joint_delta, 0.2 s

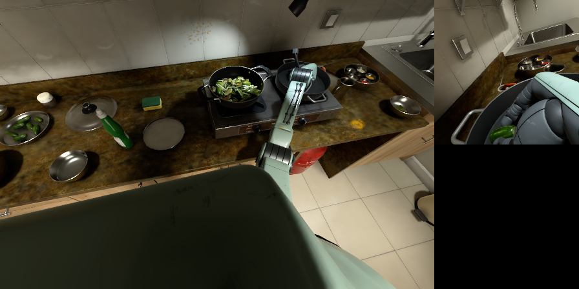R joints -52 49 61 -9 -48 76, 615 720 997, 3 81 -59, 100 -3 0, 9, tips 19 36 149, 21 75 151, 8 52 82, -14 49 73. Torso joints 560. Base. Head 76 58. Camera 47 67 1526, 13 51 -85, 97 -24 0

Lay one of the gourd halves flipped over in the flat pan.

R500500500500500500501t500499500i500501500m500500500r500500500 B500500500
